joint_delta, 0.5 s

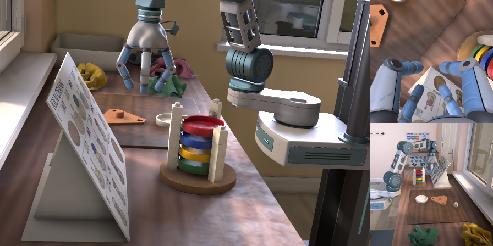R joints 19 -54 21 75 -2 83 -47, 554 193 190, 0 0 -100, 9 100 0, 51, tips 0 -35 157, 35 0 157, 0 35 157, -35 0 158. Torso joints 465. Camera 650 1476 509, -15 -94 -31, -99 13 9

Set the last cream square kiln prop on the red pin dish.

R583563528520518455448500t500500500i501500500m500500500r500500500
